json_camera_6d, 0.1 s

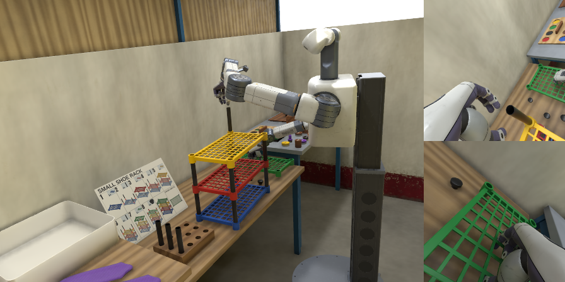R 284 145 2161, 10 95 30, -81 -10 58, 32, tips 15 13 124, 15 77 125, 6 44 71, -10 40 63, -21 40 56. L 73 -208 1757, 10 95 30, 46 23 -86, 35, tips 15 -22 124, 24 -72 126, 7 -72 125, -10 -40 65, -21 -39 59. Base. Camera 848, -10 -95 -30
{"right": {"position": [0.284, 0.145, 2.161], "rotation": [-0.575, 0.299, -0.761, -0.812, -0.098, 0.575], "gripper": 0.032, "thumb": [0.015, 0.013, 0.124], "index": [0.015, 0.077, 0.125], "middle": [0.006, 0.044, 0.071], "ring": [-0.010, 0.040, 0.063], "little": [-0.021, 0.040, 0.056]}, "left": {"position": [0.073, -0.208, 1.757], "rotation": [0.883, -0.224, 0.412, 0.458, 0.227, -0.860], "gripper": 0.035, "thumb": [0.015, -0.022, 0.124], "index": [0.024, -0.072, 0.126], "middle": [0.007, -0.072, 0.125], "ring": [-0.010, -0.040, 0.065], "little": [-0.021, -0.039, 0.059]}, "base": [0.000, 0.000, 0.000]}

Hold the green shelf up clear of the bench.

{"right": {"position": [0.278, 0.095, 2.140], "rotation": [-0.575, 0.299, -0.762, -0.812, -0.097, 0.575], "gripper": 0.017, "thumb": [0.016, 0.030, 0.122], "index": [0.017, 0.060, 0.122], "middle": [0.006, 0.044, 0.068], "ring": [-0.010, 0.040, 0.061], "little": [-0.021, 0.040, 0.055]}, "left": {"position": [0.045, -0.180, 1.713], "rotation": [0.832, -0.244, 0.498, 0.546, 0.204, -0.812], "gripper": 0.035, "thumb": [0.015, -0.022, 0.124], "index": [0.024, -0.071, 0.126], "middle": [0.007, -0.072, 0.125], "ring": [-0.010, -0.040, 0.066], "little": [-0.021, -0.039, 0.059]}, "base": [0.000, 0.000, 0.000]}
